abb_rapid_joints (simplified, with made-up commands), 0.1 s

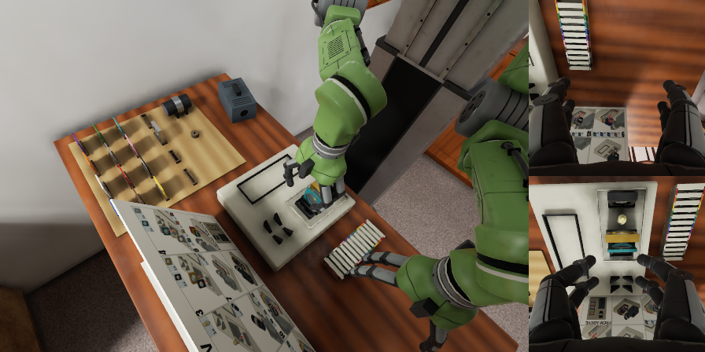R joints -44 -23 57 64 42 -122 -5, 344 54 140, 0 -1 -100, -1 100 -1, 58, tips 18 -37 147, 18 37 147, -18 36 146, -18 -37 147. L joints 20 -17 29 97 53 -139 -56, 382 306 151, 0 0 -100, -1 100 0, 126, tips 18 74 147, 18 -74 147, -18 -74 147, -18 74 147. Torso joints 813. Base. Camera 628 192 623, -39 -38 -83, -78 63 8
T_ROB_R: MoveAbsJ [-43.7,-23.1,57.0,64.1,41.7,-121.6,-4.9], v10, fine, tool0;
T_ROB_R: g_MoveTo 57.8;
T_ROB_R: Set_thumb [18.4,-37.2,147.2];
T_ROB_R: Set_index [18.4,36.6,146.6];
T_ROB_R: Set_middle [-18.4,36.2,146.1];
T_ROB_R: Set_ring [-18.4,-36.9,146.8];
T_ROB_L: MoveAbsJ [19.6,-17.1,28.6,96.9,53.1,-138.8,-56.1], v10, fine, tool0;
T_ROB_L: g_MoveTo 126.1;
T_ROB_L: Set_thumb [18.4,74.0,146.6];
T_ROB_L: Set_index [18.4,-74.1,146.5];
T_ROB_L: Set_middle [-18.4,-74.1,146.5];
T_ROB_L: Set_ring [-18.4,74.1,146.5];
Set_torso [813.5];
Set_base [0.0,0.0,0.0];

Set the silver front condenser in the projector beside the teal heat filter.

T_ROB_R: MoveAbsJ [-38.2,-25.5,57.8,67.5,43.5,-124.8,-8.5], v300, fine, tool0;
T_ROB_R: g_MoveTo 58.0;
T_ROB_R: Set_index [18.4,36.4,146.6];
T_ROB_R: Set_middle [-18.4,36.5,146.1];
T_ROB_R: Set_ring [-18.4,-37.3,146.8];
T_ROB_L: MoveAbsJ [19.5,-17.3,29.2,96.9,53.7,-139.7,-55.4], v30, fine, tool0;
Set_torso [810.4];
Set_base [-0.1,0.0,0.0];
